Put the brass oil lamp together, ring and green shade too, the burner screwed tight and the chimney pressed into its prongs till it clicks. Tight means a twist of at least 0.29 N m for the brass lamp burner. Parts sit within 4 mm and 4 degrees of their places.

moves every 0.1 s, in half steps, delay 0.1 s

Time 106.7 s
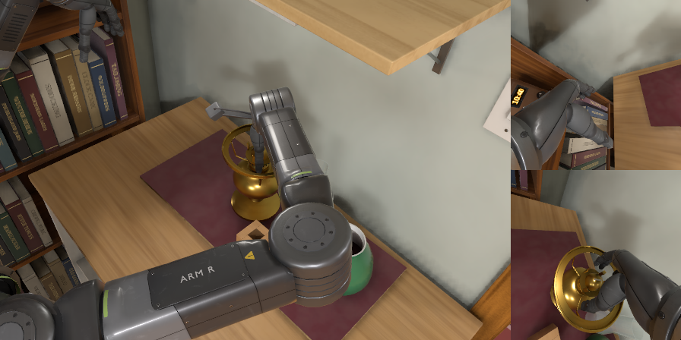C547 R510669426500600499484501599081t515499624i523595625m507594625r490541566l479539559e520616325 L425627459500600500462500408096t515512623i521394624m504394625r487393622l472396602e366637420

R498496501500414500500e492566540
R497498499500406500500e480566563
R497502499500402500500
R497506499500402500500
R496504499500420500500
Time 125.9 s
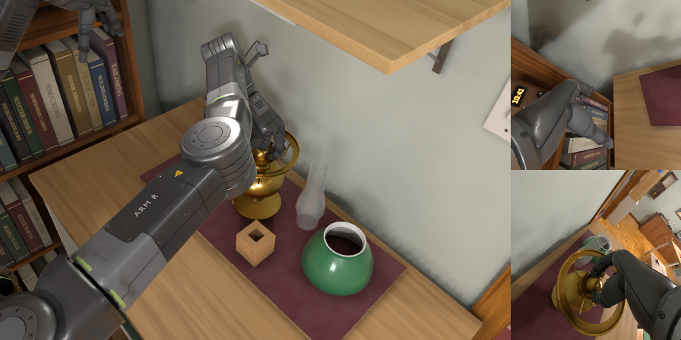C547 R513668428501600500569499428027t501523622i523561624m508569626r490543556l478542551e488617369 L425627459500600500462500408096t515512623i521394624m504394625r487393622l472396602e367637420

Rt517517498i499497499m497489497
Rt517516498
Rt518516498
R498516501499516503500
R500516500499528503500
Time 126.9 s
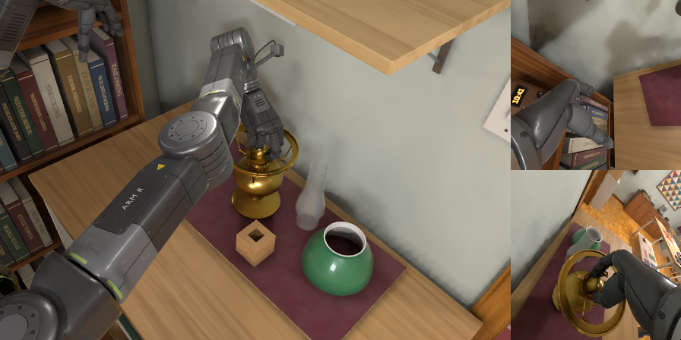C547 R513668428501600500558499418027t501523622i523561624m508569625r490543556l478542551e482619372 L425627459500600500462500408096t515512623i521394624m504394625r487393622l472396602e367637420

R496510495499482503500t505504500i500499500m499497499e526490482
R492506494501462502500t500499500i500501500m500501500e551476463
R489500493501450502500t499499500i500501500m500501500e555472456
R487496492499448503500t497499499i500502500m500502500
R487494493499464503500t498499499i500502500m500503500
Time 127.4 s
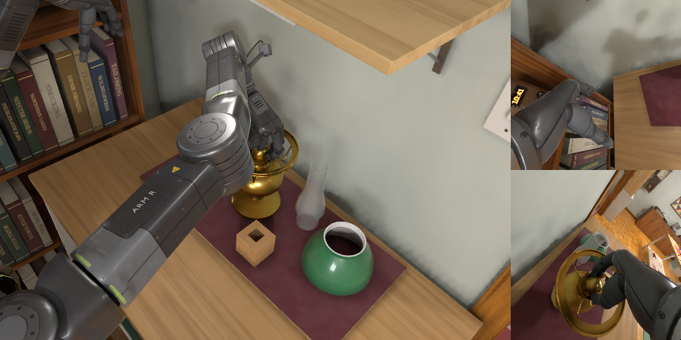C547 R512668428501600500579499438032t501520623i523564625m508569625r490543556l478542551e494613364 L425627460500600500462500408096t515512623i521394624m504394625r487393622l472396602e367637420

Rt502496500i499507500m500507500r500499501l500499501
Rt508491501i500515500m499513500r500497503l500500503
Rt510487502i500523500m499518500r500498506l500499504
R497498499500500500500t509490501i501517500m499513499l501497504
Rt506494501i500507500m499505500r500500503l501498505
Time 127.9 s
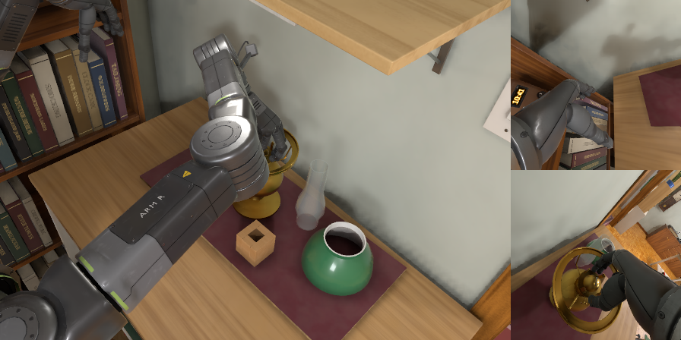C547 R511668427500600500585500447061t509509624i523585625m507586625r490540560l478541554e495613362 L425627459500600500462500408096t515512623i521394624m504394625r487393622l472396602e367637420

Rt504498500m499499500r500500502
R499492498r500500502
R499480498t502500500m500499500r500500502l500500502
R497466499503498501500r500500502e496472493
R497458497509492501500r500500502e506462486
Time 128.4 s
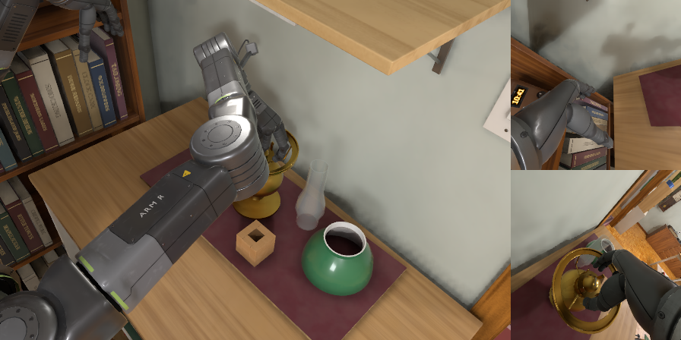C547 R511664427500600500585500448067t515506624i523588625m506588625r490540565l478539560e495610362 L425627459500600500462500408096t515512623i521394624m504394625r487393622l472396602e367637420

R500458494515486502500e525466465
R505470490522480504500e543478449
R509478489527476506500e550484438
R512480490529474506500
R515484487529474506500
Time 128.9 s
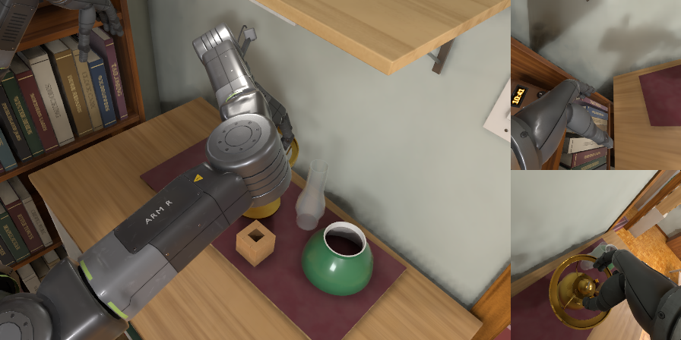C547 R512657426495598517592511463067t515506624i523587625m506588625r490540566l478539560e506603348 L425627459500600500462500408096t515512623i521394624m504394625r487393622l472396602e367637420

R519484486529474506500
R522482483531474505500e549520422
R526484482529474506500
R531486480529474506500
R533488479529474506500
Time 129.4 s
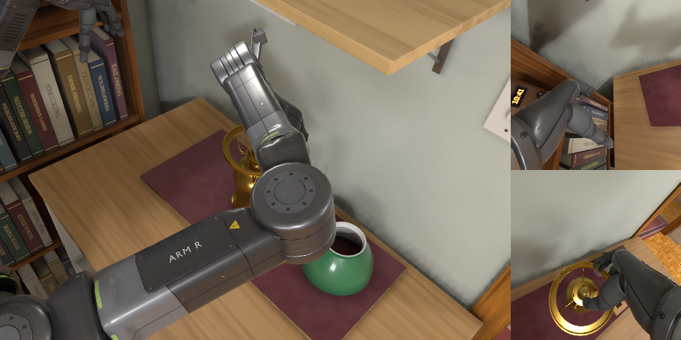C547 R518653424483590540597522491067t515506624i523587625m506588625r490540566l478539560e518608327 L425627459500600500462500408096t515512623i521394624m504394625r487393622l472396602e367637420

R537488478529474506500
R539488477531474505500
R541490477531476505500
R539494477529476506500
R537494478529474506500
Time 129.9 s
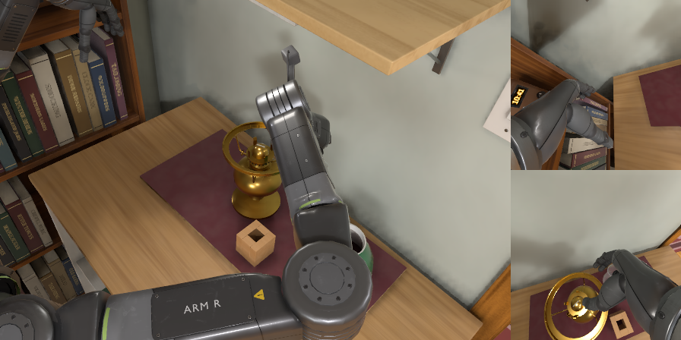C547 R528650419467576557595526520067t515506624i523587625m506588625r490540566l478539560e524617306 L425627459500600500462500408096t515512623i521394624m504394625r487393622l472396602e366637420

R534496481529474506500
R530500482531474505500
R527502485531474505500
R525506486529474506500
R521508487528474504500
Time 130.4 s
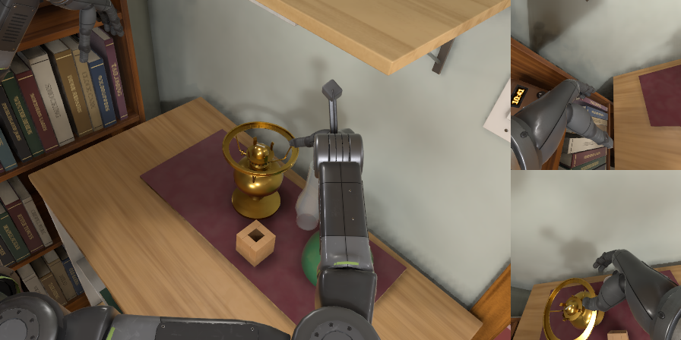C547 R536650415449557564585522548067t515506624i523587625m506588625r490540566l478539560e524624294 L425627459500600500462500408096t515512623i521394624m504394625r487393622l472396602e366637420

R518510490530474503500
R517512493531474505500
R513516494529474506500
R507516496531474505500
R503514497528478504500
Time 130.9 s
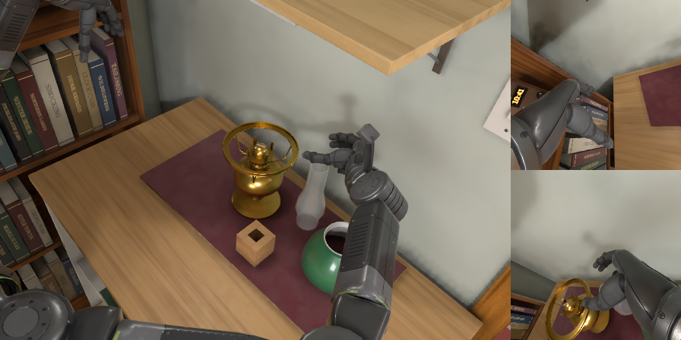C547 R541654413431537563570510571067t515506624i523587625m506588625r490540566l478539560e524632294 L425627459500600500462500408096t515512623i521394624m504394625r487393622l472396602e366637420

R502512499524482503500e498546526
R499508498517486501500e496538522
Re498522513
R497496499503498501500
hold
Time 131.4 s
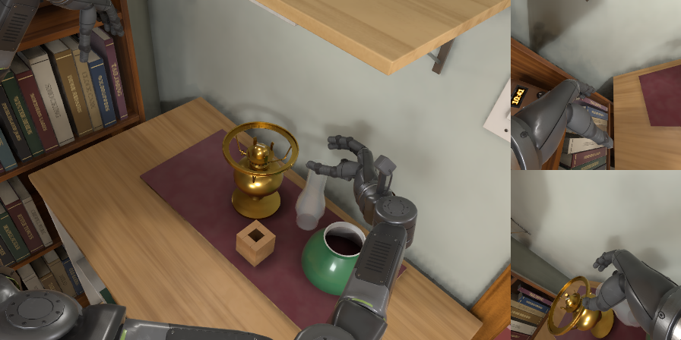C547 R542656413423526559561500580067t515506624i523587625m506588625r490540566l478539560e524639298 L425627459500600500462500408096t515512623i521394624m504394625r487393622l472396602e366637420

hold
hold
R496496499
R494496500
R494496500
hold
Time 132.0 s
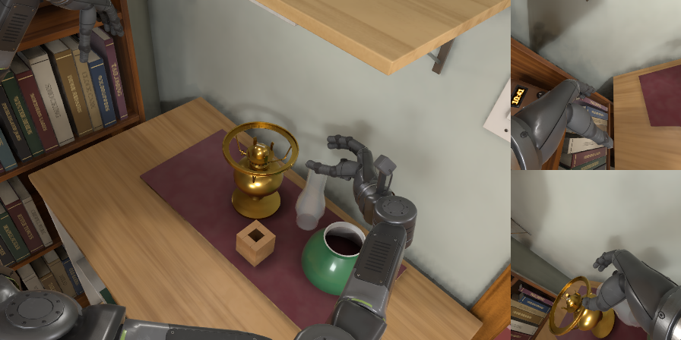C547 R541656413423526558561500580067t515506624i523587625m506588625r490540566l478539560e524639298 L425627459500600500462500408096t515512623i521394624m504394625r487393622l472396602e366637420

hold
R497506497t500502500i500498500m500498500
R498516494t500507500i500496500m500497500l500500499
R498530494t500502500i500498500m500498500
R499540496e495530506
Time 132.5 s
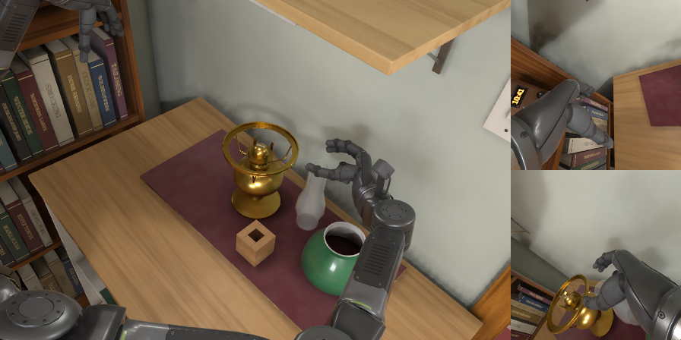C547 R541660412423526559561500580060t515510624i523585625m506585625r490540566l478539559e523641298 L425627459500600500462500408096t515512623i521394624m504394625r487393622l472396602e366637420

R497542499l501500500e494536506
R497538499e491534505
R497524499e494524506
R497518499e495516506
R497508499e497510503
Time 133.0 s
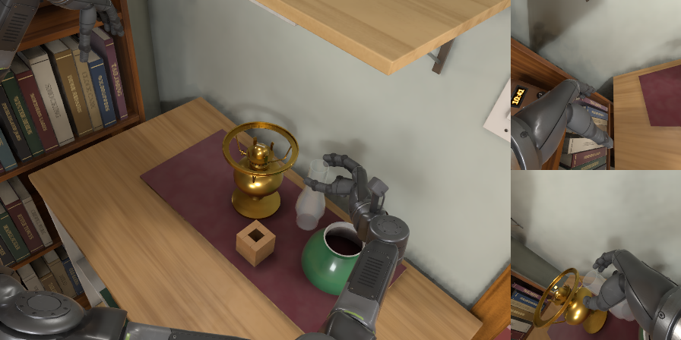C547 R541669412423526558561500580062t515508624i523585625m506585625r490540566l479539559e522648299 L425627459500600500462500408096t515512623i521394624m504394625r487393622l472396602e366637420

hold
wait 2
R497498499t500504500i500497500m500497500
Rt500509500i500491500m500492500
Rt500512500i500488500m500488500
Rt500511500i500488500m500488500
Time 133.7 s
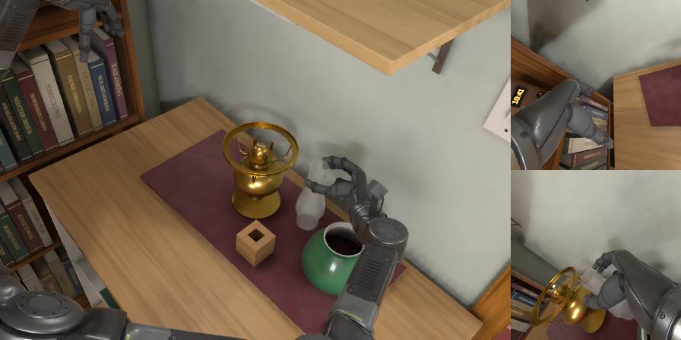C547 R541670412423526559561500580050t515514624i523579625m506580625r490540566l479539559e522648299 L425627459500600500462500408096t515512623i521394624m504394625r487393622l472396602e366637420

Rt500510500i500488500m500488500
Rt500509500i500490500m500490500
Rt501514497i499495498m500494497r500500499l500500499
Rt503532490i498489496m499488494r500500497l500500497
Rt505544481i498482493m499482491
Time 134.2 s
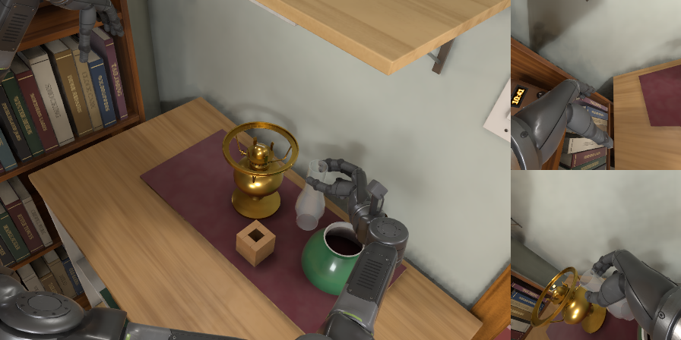C547 R541670412423526558561500580035t515520625i523570625m506570625r490540565l479539559e522648299 L425627459500600500462500408096t515512623i521394624m504394625r487393622l472396602e366637420

Rr500500497l501500497
Rt505543482i498476493m499477491r500500497
R497484499r500500497l500501498e498506501
R497468499t504542481r500500497l500500498e497506497
R496442499e501496496
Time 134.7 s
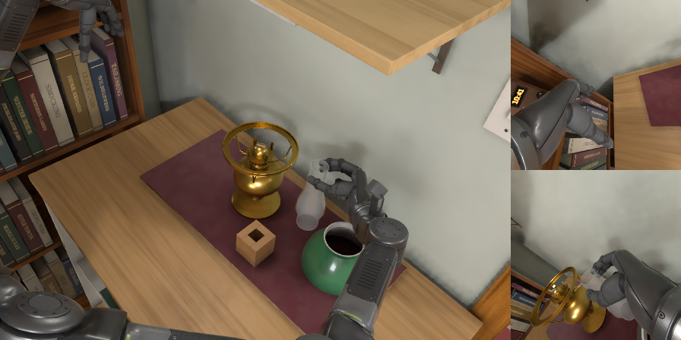C547 R542668412423526559561500580033t515522624i524570625m506570625r491540560l479540554e522649299 L425627459500600500462500408096t515512623i521394624m504394625r487393622l472396602e366637420

R496418499t505543481r500501497l500501498e503486495
R497398499e505478496
R497386499
R497384499r499501499l500501499
R496382499
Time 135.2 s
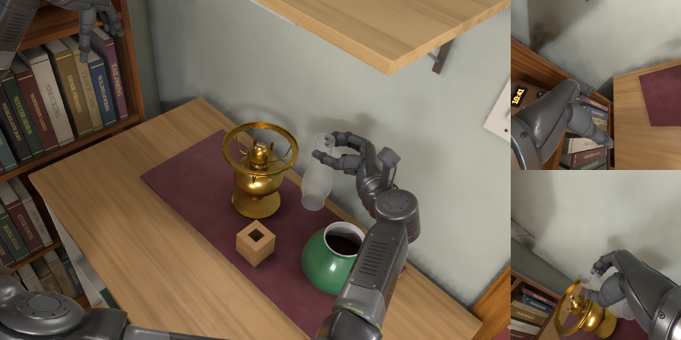C547 R541645412423526558561500580033t515522624i524569625m506570625r491541557l479541552e523642298 L425627459500600500462500408096t515512623i521394624m504394625r487393622l472396602e366637420

R489386504
R476390510i497477492r500501499l500500499
R450408522
R427430533
R407458544e502482512
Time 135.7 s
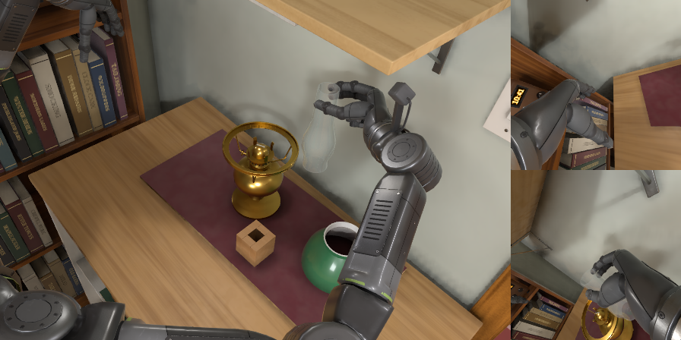C547 R534619415423526558561500580033t515522624i523570625m506570625r490542556l478542551e524635302 L425627459500600500462500408096t515512623i521394624m504394625r487393622l472396602e366637420

R402484547
R407504544
R421514537
R450518522
R477520507
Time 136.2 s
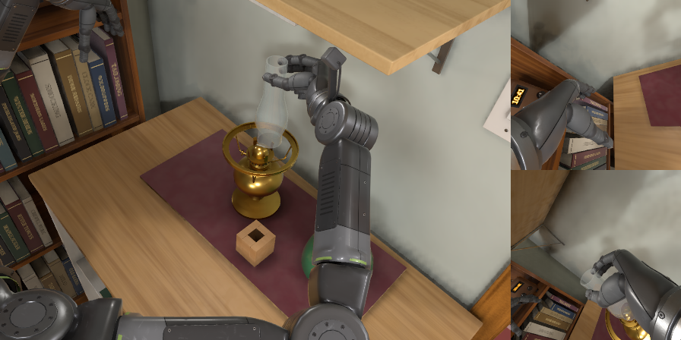C547 R512618426423526558560500580033t515522624i523570625m505570625r490542556l478542551e524634305 L425627459500600500462500408096t515512623i521394624m504394625r487393622l472396602e367637420

R494512500
hold
R497498499
hold
R496498499
R496508499503500501500
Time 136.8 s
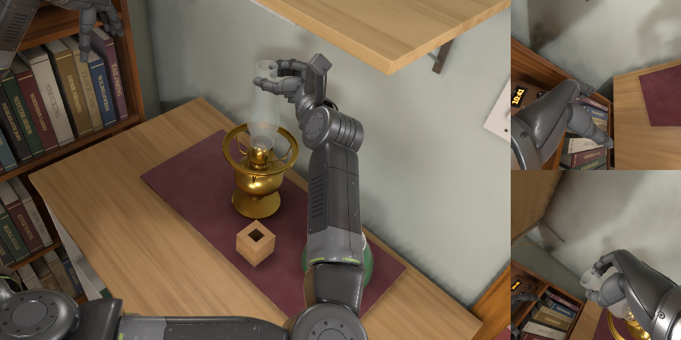C547 R511621427423526559561500580033t515522624i523570625m505570625r490542556l478542551e524635305 L425627459500600500462500408096t515512623i521394624m504394625r487393622l472396602e367637420

R497522497505500503500
R499530496
R499532498
R497526499
R496518499
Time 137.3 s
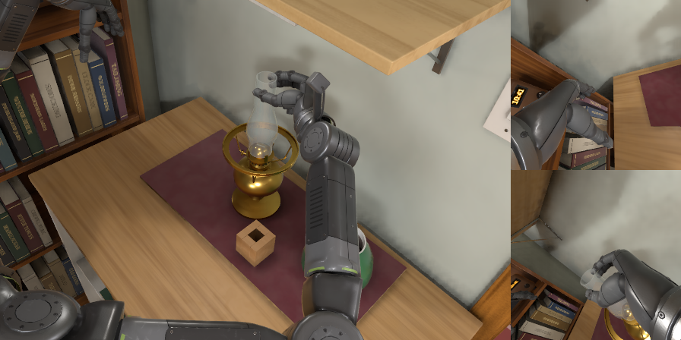C547 R511628427423523559561499580033t515522624i523570625m505570625r490542556l478542551e524638303 L425627459500600500462500408096t515512623i521394624m504394625r487393622l472396602e367637420

R496510499
R497508499
R497508499
hold
hold
R496502499
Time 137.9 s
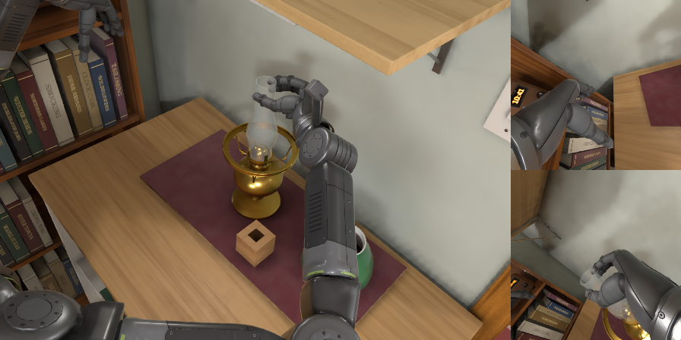C547 R511629427423523559561498579033t516522624i523570625m506570625r490542556l478542551e524639303 L425627459500600500462500408096t515512623i521394624m504394625r487393622l472396602e367637420

R496498499
R496496499
R496494499
hold
hold
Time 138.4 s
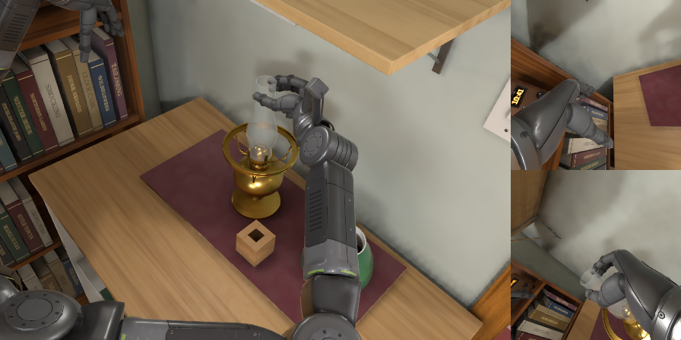C547 R511629427423524559561499580033t515522624i523570625m505570625r490542556l478542551e524639303 L425627459500600500462500408096t515512623i521394624m504394625r487393622l472396602e367637420

hold
hold
R496492499
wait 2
R496496499t503534488i498482495m500483494r500501500
R497498499t501512498i499494499m500494499
Rt500499500i500501500m500501500r500499500
R496500499t500499500r500499500
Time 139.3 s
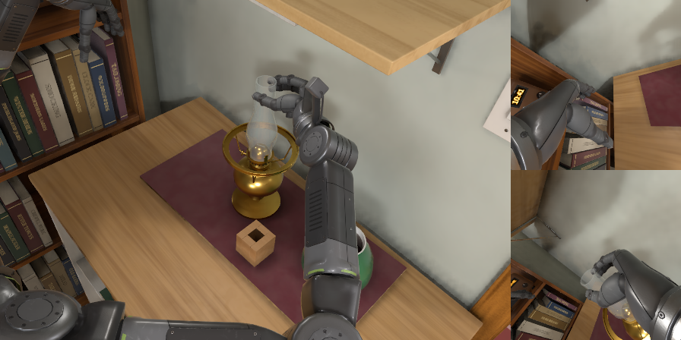C547 R511629427423523559561499580035t515521625i523571626m505571626r490542556l478542551e524639303 L425627459500600500462500408096t515512623i521394624m504394625r487393622l472396602e366637420

Rt500499500i500502500m500502500
Rt500499500i500502500m500502500
Rt500494500i500505500m500505500r500500501l500499501
Rt500491500i501510500m500510500r500498503
Rt500488500i501514500m501514500r500499506l500499504
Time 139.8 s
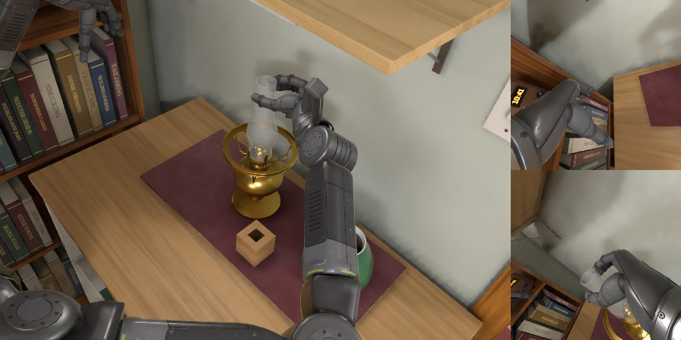C547 R511629427423523559561499580048t515515625i523577626m505578626r490541557l478541551e524639303 L425627459500600500462500408096t515512623i521394624m504394625r487393622l472396602e366637420

Rr500499504
Ri500505500m501505500r500500503l501499506
Rr500500502
Rr500500502l501499504
Rr500500502
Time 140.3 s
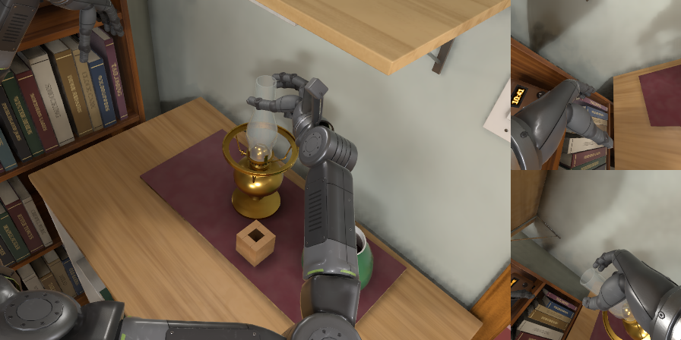C547 R511629427423523559561499580067t515506625i524588626m507588626r490540563l479539558e524639303 L425627459500600500462500408096t515512623i521394624m504394625r487393622l472396602e367637420

R502494493r500500502
R510492486r500500502
R524486478
R538478467500502500500
R537478463495510497500
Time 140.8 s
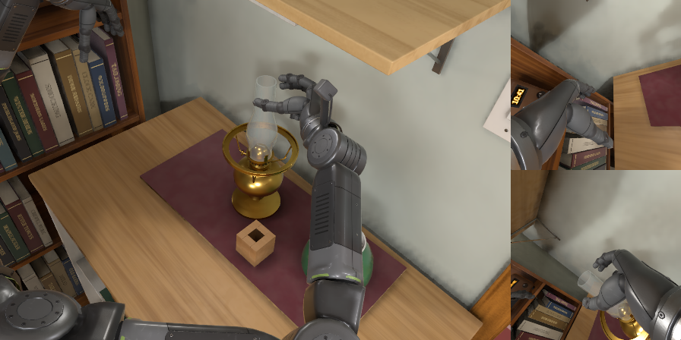C547 R516627423423523560561499579067t515506625i524588626m507588626r490540565l479539560e524638300 L425627459500600500462500408096t515512623i521394624m504394625r487393622l472396602e367637420

R526490469488520495500
R521510468486528494500
R531536457486530494500
R542554445487526493500
R549566441487522493500
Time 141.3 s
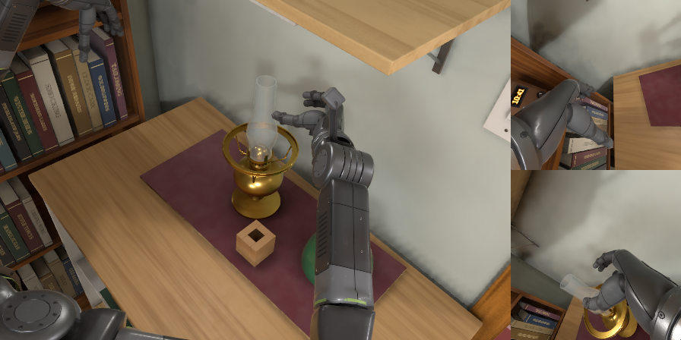C547 R527633413440534572577504563067t515506625i524588626m507588626r490540566l479539560e523632286 L425627459500600500462500408096t515512623i521394624m504394625r487393622l472396602e366637420

R552570440488522495500
R551572440487526493500
R550572438486528494500
R546572440486526494500
R549574441487526493500
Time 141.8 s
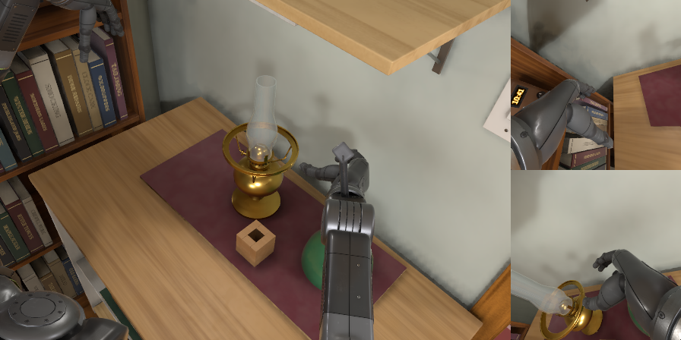C547 R543656396461547579591506541067t515506625i524588626m507588626r490540566l479539560e520627272 L425627459500600500462500408096t515512623i521394624m504394625r487393622l472396602e366637420

R549574443487524493500
R546572446486526494500
R538568453486528494500
R525552465487528493500
R511532482490524495500
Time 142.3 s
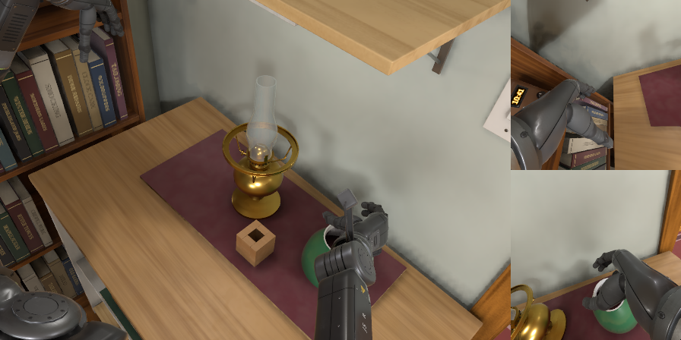C547 R554673384481557580598504520067t515506625i524588626m507588626r490540566l479539560e518625268 L425627459500600500462500408096t515512623i521394624m504394625r487393622l472396602e366637420

R502516493492516496500
hold
hold
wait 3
R499496498
hold
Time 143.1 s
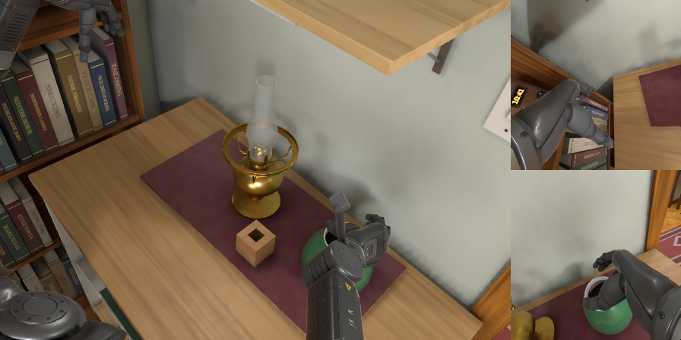C547 R555675384488560579599503513067t515506625i524588626m507588626r490540566l479539560e518625269 L425627459500600500462500408096t515512623i521394624m504394625r487393622l472396602e366637420

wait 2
Ri500501500
Rt500496500i500505500m499503500r500499505l500500501
Rt500489500i499512500m499509500r499502527l501498514
Rt501485499i498514499m498514500r496528551l499510538
Rt501486498i498512498m498515499r496557548l493542546
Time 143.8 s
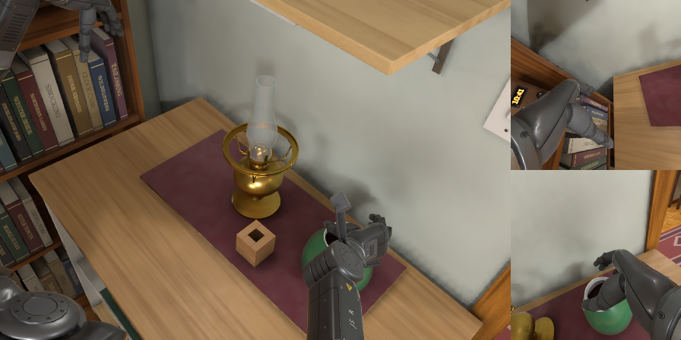C547 R555675383488560579599503513093t515493624i522601625m505599626r488553609l479541589e518625269 L425627459500600500462500408096t515512623i521394624m504394625r487393622l472396602e366637420

Rr498556527l491562528
Rr501538505l495550505
Rm500501500r501518498l499525494
Rl501510495
Rl500505497
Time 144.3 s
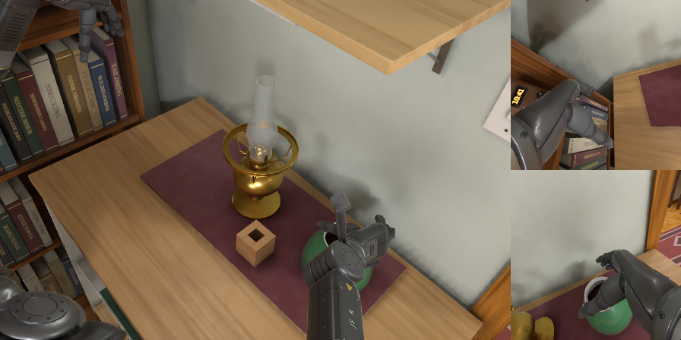C547 R555675383488560579599503513096t515488623i521606624m504606625r487605622l472602604e518625269 L425627459500600500462500408096t515512623i521394624m504394625r487393622l472396602e366637420

R497500499
R496510495500502500500
R496526493
R496544493
R498552494
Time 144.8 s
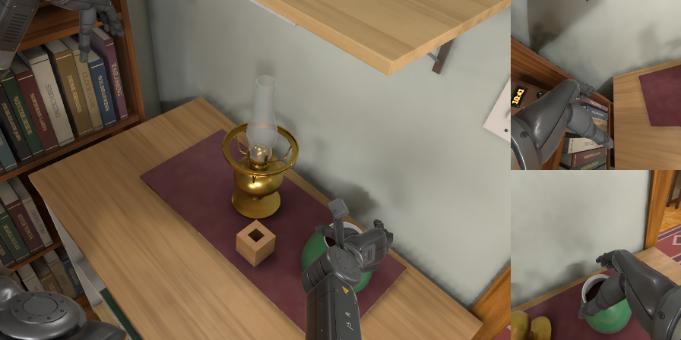C547 R555681383488560579599503512096t516487623i521606624m504606625r487606622l472602604e519626270 L425627459500600500462500408096t515512623i521394624m504394625r487393622l472396602e366637420

R497548497
R497536499
R497524499
R497514499
R497504499
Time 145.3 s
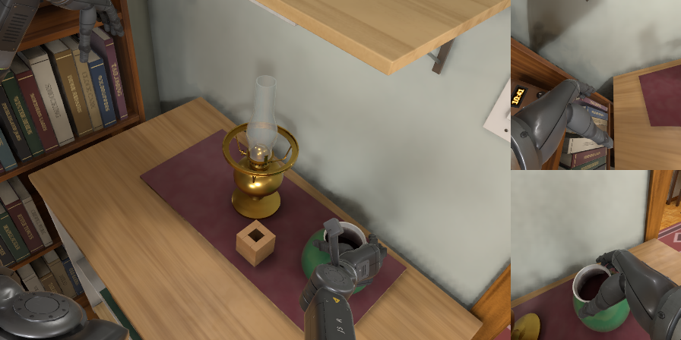C547 R555690382488560579599503512096t516487623i521606624m504606625r488607621l472602603e520628272 L425627459500600500462500408096t515512623i521394624m504394625r487393622l472396602e366637420

hold
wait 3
Rt499510501i500491501m500495500l500495503
R497498499t499516501i500486501m500489500l500491505
Rt500516501i500486500m500488500l500490505
Rt500506500i500496500m500499500l500498501
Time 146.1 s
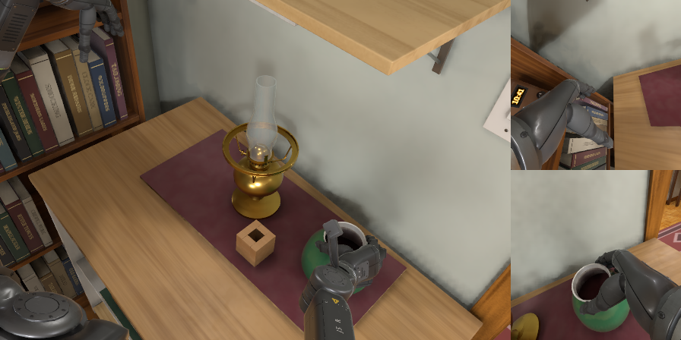C547 R555691382488560579599503512086t515498624i521595625m504602625r488607621l472596607e520629272 L425627459500600500462500408096t515512623i521394624m504394625r487393622l472396602e366637420

Rt500508502i499499501m500497501r500497501
Rt500510502i499498502
Rt500514501i500493501m500492501
Rt500515500i500492500
Rt500516500i500491500m499492500
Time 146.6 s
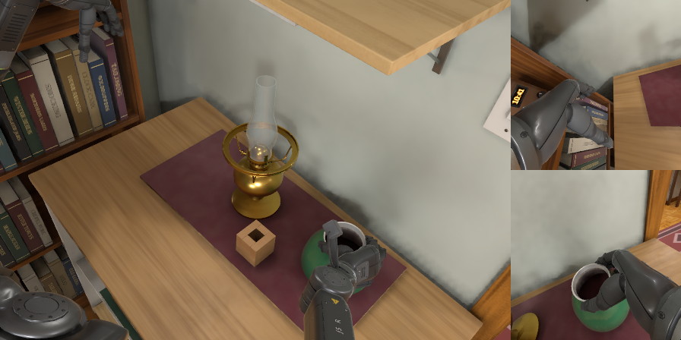C547 R555691382489560579599503512084t515499624i521594625m504602625r488607622l472596607e520629272 L425627459500600500462500408096t515512623i521394624m504394625r487393622l472396602e366637420

Rt500517501
Rt501518501m499492501
Rt501520501i500491501
hold
Rt501522500i500490501m499490500r500497501
hold
Rt501524500i500488501r500496501
Rt501525500i500487501
R498486501t501526500m499489501
R496470501t501528499i500486501l500499501
R492442500506502500500
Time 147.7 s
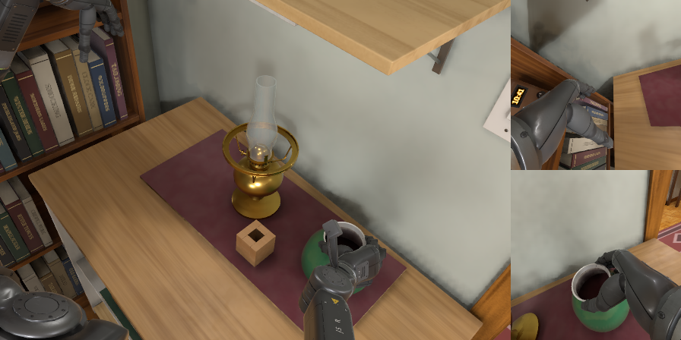C547 R555689382488560579599503512083t515500624i521594625m504601625r488606622l472595607e519628272 L425627459500600500462500408096t515512623i521394624m504394625r487393622l472396602e367637420

R484418501513506500500t502530499i500484501m500489501
R474398504515506500500t502531498i500483500r500496501l500498501
R467390508515504500500
R463390509513504500500t502533498i501482501m500487501e490488480
R459392511513504500500t502534497i501481500m500487500e491494484
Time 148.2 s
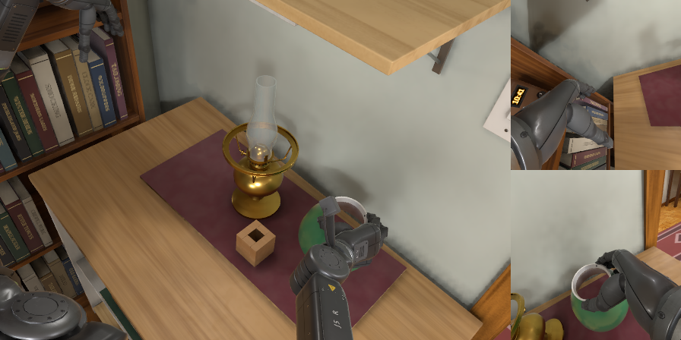C547 R549664384492551586600503507082t515501624i520594625m504601625r488605622l472594608e517623265 L425627459500600500462500408096t515512623i521394624m504394625r487393622l472396602e366637420

R457392511513504500500t502535497i501480501l500498501e495498489
R455394512515506500500t502536496i500479500m500486500r500496501
R454390512515506500500t502538496
R454396514515504502500t501539496i500478500
R455394516515504502500
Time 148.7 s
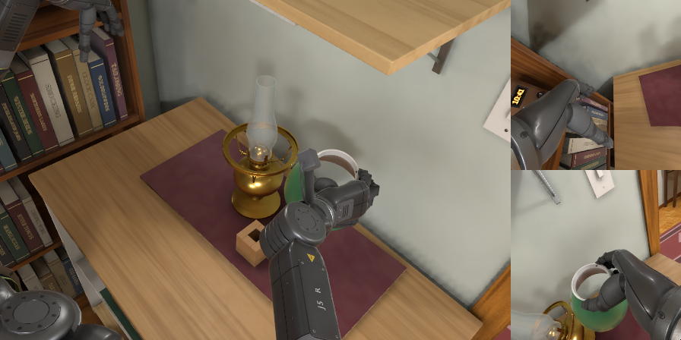C547 R538636387497541591600503503081t515501624i520594625m504601625r488605622l472593608e516623265 L425627459500600500462500408096t515512623i521394624m504394625r487393622l472396602e366637420

R453396517515506500500t502541495i501476500m500485500r500496501
R451394517515506500500
R453396517515504500500t502543494i501475500r500495501
R457406518515504500500t502544493l500498501
R461418516513504500500t502546493i501474500m499484500
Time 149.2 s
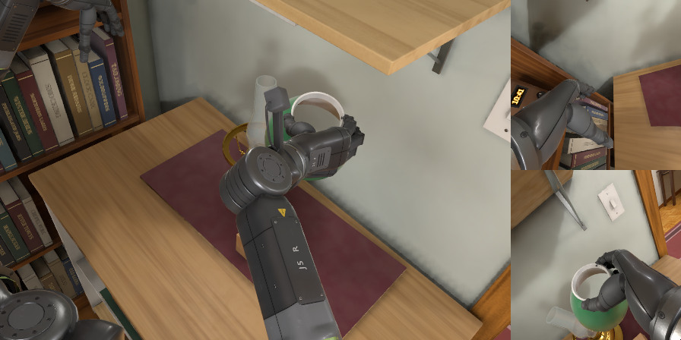C547 R528612391501530595600503498081t515501624i521594625m504601625r488605622l472593608e521626278 L425627459500600500462500408096t515512623i521394624m504394625r487393622l472396602e366637420

R470438511510502499500
R481460506506502498500t502547492i500472499m499483500
R490480501t502548491r500495501
hold
hold
